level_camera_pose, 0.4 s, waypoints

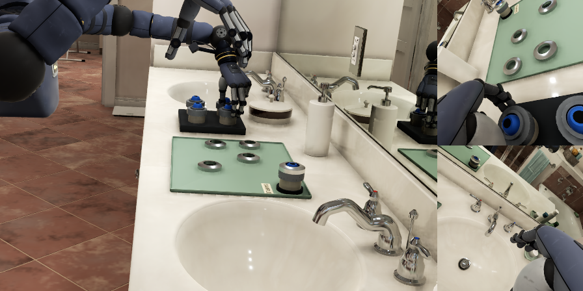R -7 161 1025, 0 100 0, 100 0 -1, 96, tips 15 -12 123, 21 106 124, 4 106 125, -13 107 122, -28 104 102. L 65 433 1778, 0 100 1, -50 -1 87, 58, tips 16 -10 125, 24 -82 125, 6 -83 126, -10 -43 56, -22 -42 51. Base. Camera 497, 2 29 96, 100 -8 0
R498540506500600500600500499096t500500500i500500500m500500500r500500500l500500500 L516608695500600501450499587058t500500500i500500500m500500500r500500500l500500500 B500500500

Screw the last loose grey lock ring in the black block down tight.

L516608694499600500407499537059t499500500i500499500m500499500r500502506l501502505
